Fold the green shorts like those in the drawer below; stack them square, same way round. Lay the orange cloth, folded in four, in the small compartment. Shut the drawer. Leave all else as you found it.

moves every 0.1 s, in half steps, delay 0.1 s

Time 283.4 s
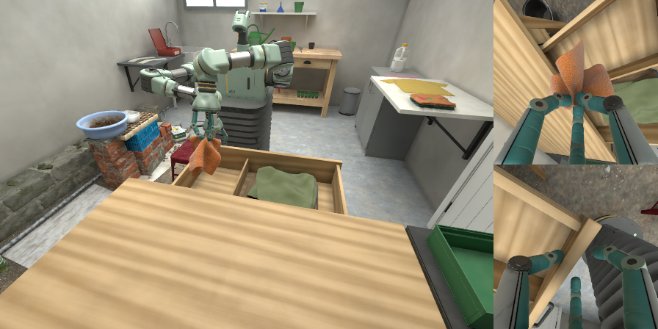C534 R459635490500600501523499597054t500471645i533519647m467519647e393561509 L463593427492595470522531593006t500508644i505489644m486497646e530535479

R478434511500502500500t500503499 L499550502
R474448510500506500500t500496501 L498552500496500501500
R466462506500510500500t500489503 L497554497
R460468505500512502500t500488503 L496556493494500501500
R454472507500512502500 L498554490494502501500
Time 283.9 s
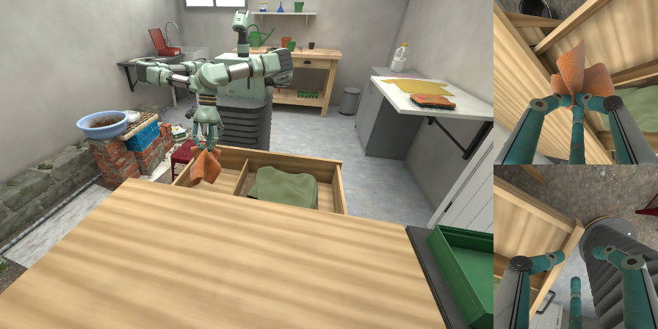C534 R454623492500600501526499596056t500468645i533519647m467519647e387554514 L463605427493595468522533592006t500508644i505489644m486497646e530542477

R448474508500512502500 L497550488492502502500
R442476507500512500500 L498546484493500504500
R436476507500514500500 L498542482492500502500
R430480508500514500500 L497536478490500502500
R424482509500512500500 L494530475488500503500
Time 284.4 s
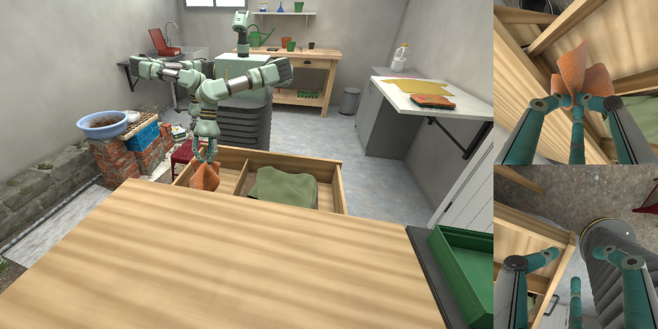C534 R442618493500600501535499594059t500462647i533519647m467519647e377552523 L462616423492593464522537590006t500508644i505489644m486497646e529549475

R418484509500512500500 L492524467486500503500
R414486508500512502500 L491522463486500503500
R414490508500512502500 L492516457484500504500
R417492507500510502500 L492514457487500505500
R430494506500508500500 L495508462489500505500
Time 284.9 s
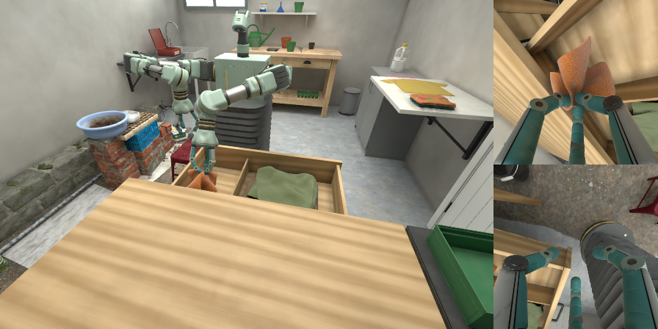C534 R423616495500600502544499590060t500462647i533519647m467519647e366551536 L459621415490589455521546586006t500508644i505489644m486497646e526554474

R446496504498506500500 L496504472490500502500
R470496503 L498500484
hold
R500496502
hold
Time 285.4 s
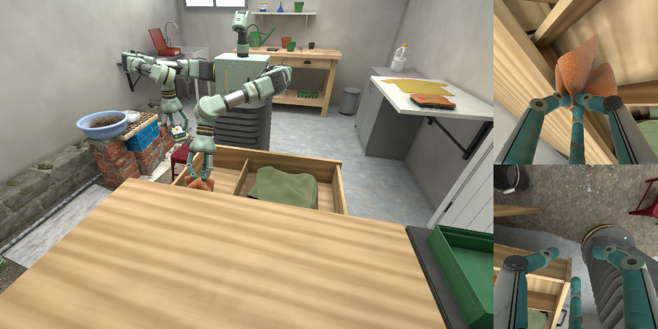C534 R414615495500600501547499588060t500462647i533519647m467519647e362552542 L458623409489586451520551584006t500508644i505489644m486497646e524556474

hold
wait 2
R504498501 L502496501
L502496500
hold
hold
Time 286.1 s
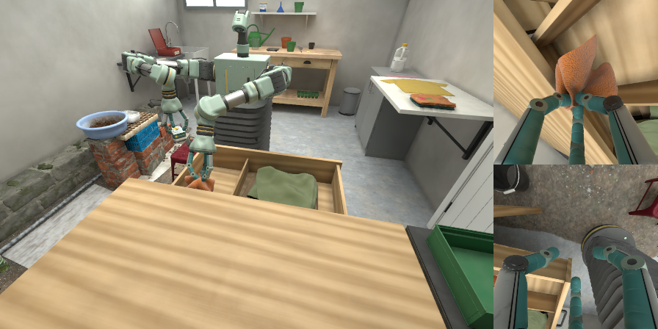C534 R414616495500600501547499588060t500462647i533519647m467519647e363552542 L458622409489586451520551584006t500508644i505489644m486497646e524556474

hold
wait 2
L504504507498504500500
L506510515496506499500
L510518524493508497500
L509520531491510498500
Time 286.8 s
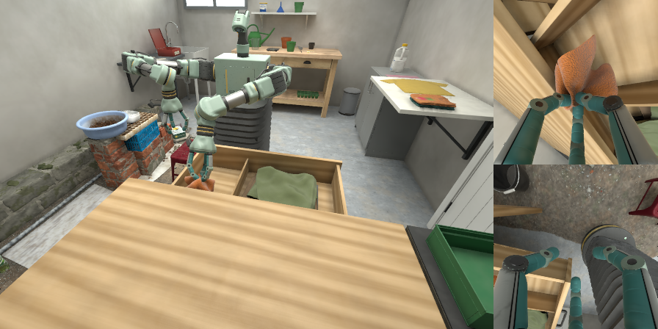C534 R414616495500600501547499588060t500462647i533519647m467519647e363552542 L458624410488586450522551583006t500507644i505489644m486497646e526556474

L509522539491510498500
L508520545491508498500
L509518549491506498500
L508516552493506497500
L507518550493506497500e514508497
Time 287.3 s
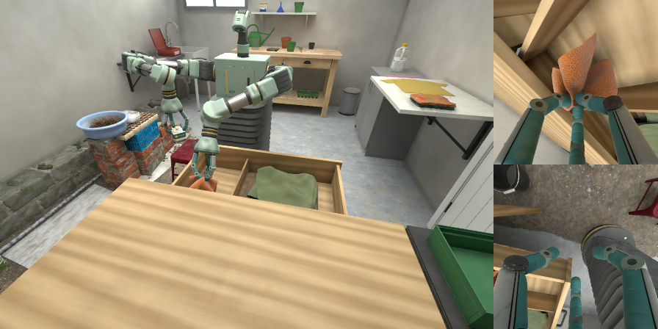C534 R414616495500600501547499588060t500462647i533519647m467519647e363552542 L460629419487583445528556578006t500507644i505489644m486497646e531555473

L509520549493504497500e512510497
L509522547496504499500e505512497
L508524545
L508524541498502500500
L507526539498502499500
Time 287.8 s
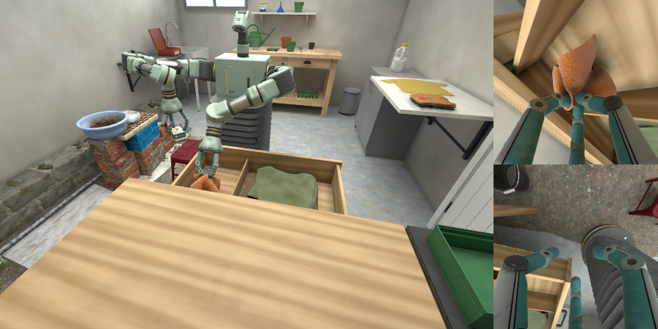C534 R414616495500600501547499588060t500462647i533519647m467519647e363552542 L461633428486581443531558575006t500507644i504489644m486497646e533556473

L505522532
L503518524498502500500
L503508514
hold
L503498503
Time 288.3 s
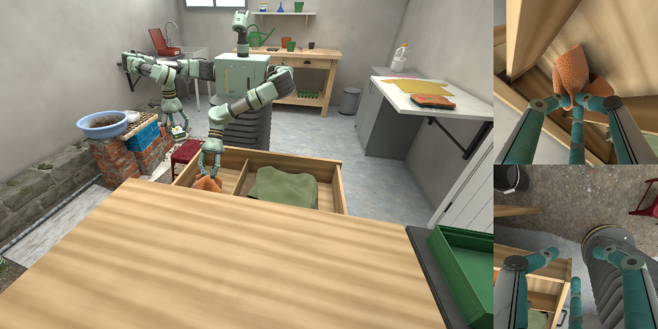C534 R414616495500600501547499588060t500462647i533519647m467519647e363552542 L462638434485580442532559574006t500507644i504489644m486497646e533558472

hold
hold
hold
hold
L504500507
L505504513498498500500
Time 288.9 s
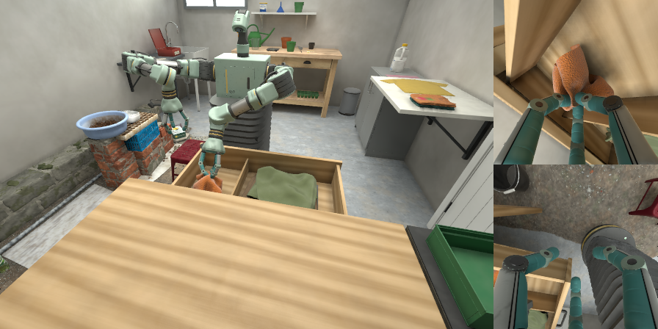C534 R414616495500600501547499588060t500462647i533519647m467519647e363552542 L462638434485580442532559574006t500507644i504489644m486497646e533558472

L507510523
L506516527496498501500
L508522533496498501500
L510526533
L510526535499498502500
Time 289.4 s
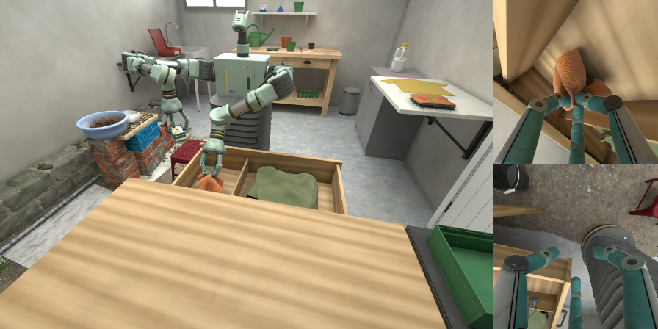C534 R414616495500600501547499588060t500462647i533519647m467519647e363552542 L463642439486579440531561573006t500507644i504489644m486497646e532559472

L510528533
L509530531500498502500
L509532529
L510532524500498500500
L507530523
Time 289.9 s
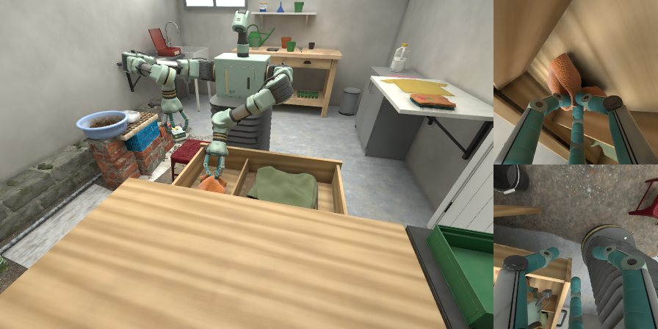C534 R414616495500600501547499588060t500462647i533519647m467519647e363552542 L464648445486579440529561574006t500507644i505489644m486497646e531564472

L506524515
L505520511
L504512507
hold
hold
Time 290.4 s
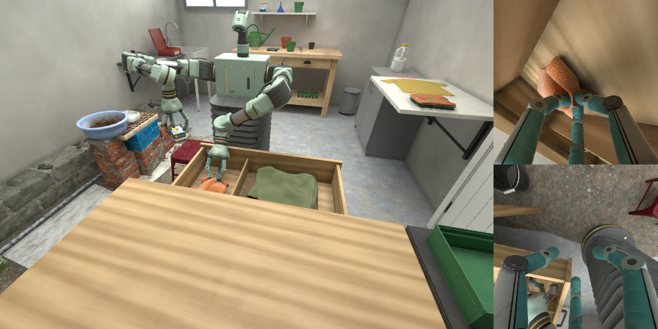C534 R414616495500600501547499588060t500462647i533519647m467519647e363552542 L465654448486579440529561574006t500507644i505489644m486497646e530567472

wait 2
L502496501500500502500t500480486i477522476m532514474
L502494501t500499496i495511492m514504490
L502494501502500501500t500520502i518499501m492491500
L502494501t500526503i524494502m485486501
L502494500504500499500t500526503i526492503m483483502
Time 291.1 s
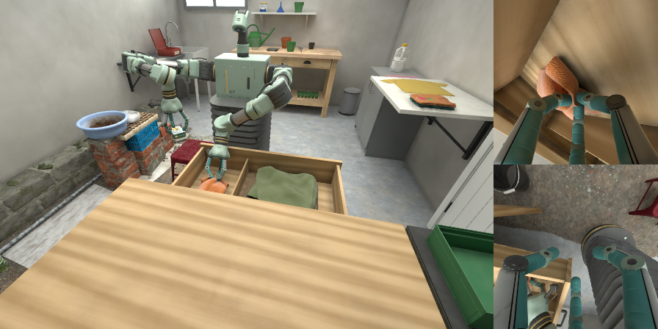C534 R414616495500600501547499588060t500462647i533519647m467519647e363552542 L465653448486579441528561574017t500518644i512490644m484494644e530566472

L502494500t500513502i516493502m487490502
L502494500t500503501i505497501m495497501
L502494501502500501500t500498500
L502494501i498500500m501501500
L502494501504500501500
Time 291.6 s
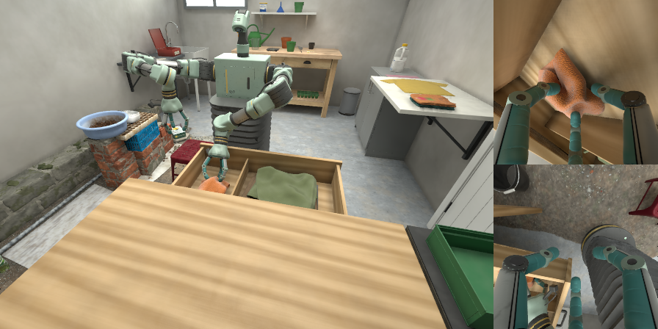C534 R414616495500600501547499588060t500462647i533519647m467519647e363552542 L465653448486580442528559576054t500535647i530482647m470482647e531566472

L502494501
L502494501504500499500
hold
hold
hold
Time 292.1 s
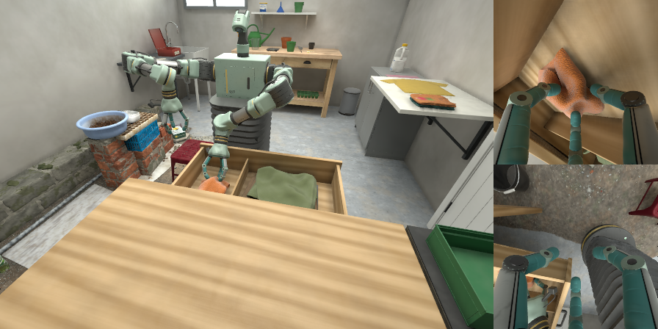C534 R414616495500600501547499588060t500462647i533519647m467519647e363552542 L465652448486582444529557577052t500534647i530482647m470483647e532565472

L503490505504500499500
L504484507510498498500
L502474510516498496500
L502468510522498497500
L503462505526498496500
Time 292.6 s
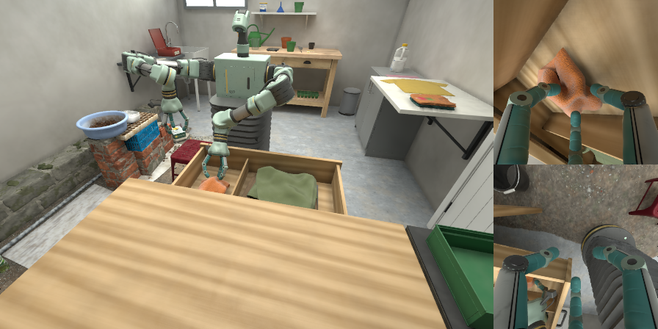C534 R414616495500600501547499588060t500462647i533519647m467519647e363552542 L466649449488586451529551581052t500534647i530482647m470483647e533562472

L502460501528496496500
L503460495530494495500
L501460494530494495500
L500462490530494495500
L499464488530494495500
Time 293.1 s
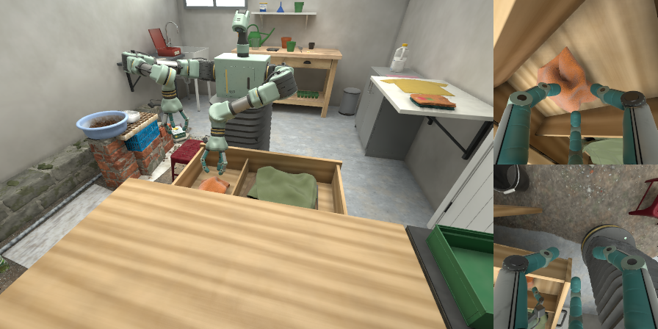C534 R414616495500600501547499588060t500462647i533519647m467519647e363552542 L466642449493595470527531591052t500534647i530482647m470483647e534557472

L498466484528494496500
L497470480526494496500
L497476480522494497500
L498482484516494498500
L500488492510496500500
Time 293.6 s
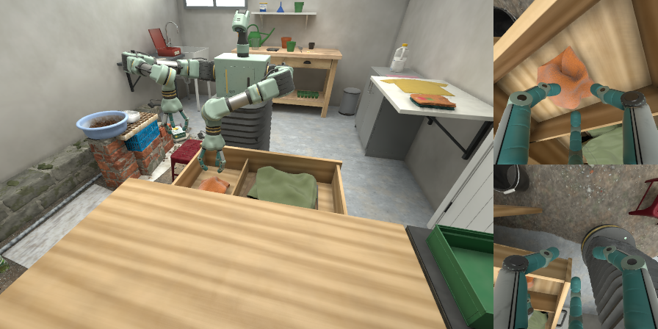C534 R414616495500600501547499588060t500462647i533519647m467519647e363552542 L465636445497599488524513596052t500534647i530482647m470483647e531556473

hold
hold
hold
L500500492t500504500i503499500m497498500
L497506480
L493514469
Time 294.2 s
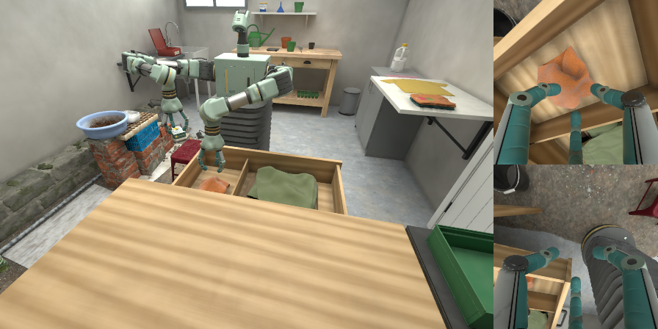C534 R414615495500600501547499588060t500462647i533519647m467519647e363552542 L465636444497599490523511597055t500536647i531482647m469482647e530557473

L492522467
L494528473500502498500
L497530480
L500530492
L501526498
